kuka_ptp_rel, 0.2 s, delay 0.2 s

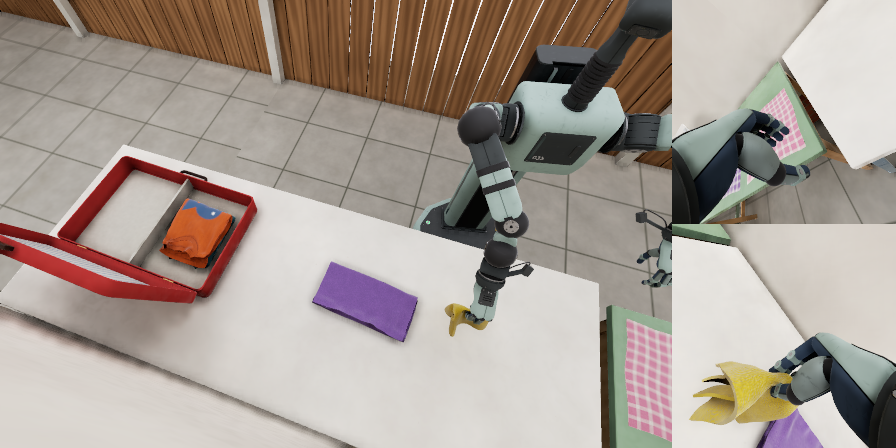R joints 135 23 28 92 35 -5 -15, 610 -229 173, 0 1 -100, 99 -13 -1, 5, tips 1 21 104, 18 36 103, 5 41 106, -10 41 104. L joints 146 55 44 137 61 14 -16, 431 242 164, 0 0 -100, -100 0 0, 50, tips 12 -8 104, 18 -71 105, 3 -71 105, -11 -71 102. Torso joints 686. Base. Camera 886 -561 1082, -48 -6 -87, -12 99 0

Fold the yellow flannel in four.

R: PTP_REL {A1 0.04, A2 0.19, A3 -0.07, A4 0.07, A5 -0.09, A6 0.03, A7 -0.11}
R: GRIP(0.4)
L: PTP_REL {A1 -0.01, A2 -0.31, A3 0.11, A4 0.09, A5 0.05, A6 -0.02, A7 0.36}
L: GRIP(50.3)
SET_base({forward -0.4, left -3.1, turn_left 0.00})
